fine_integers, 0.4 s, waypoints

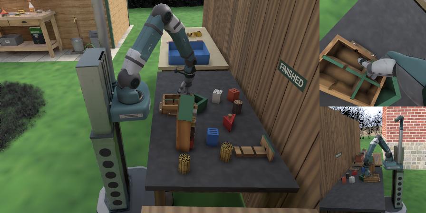R 391 210 897, -19 -58 -79, 24 76 -61, 0, tips 69 52 108, 20 48 122, 4 49 120. Base. Camera 141 -942 1599, 6 83 -55, 100 -9 -3
39079,20990,89656,-4415,-28459,9633,0,6890,5243,10754,2007,4804,12169,385,4894,12011,0,0,0

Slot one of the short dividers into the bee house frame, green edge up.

39366,20939,90421,-4410,-28436,9647,0,6848,5218,10820,2024,4835,12194,445,4701,12046,5,0,-3
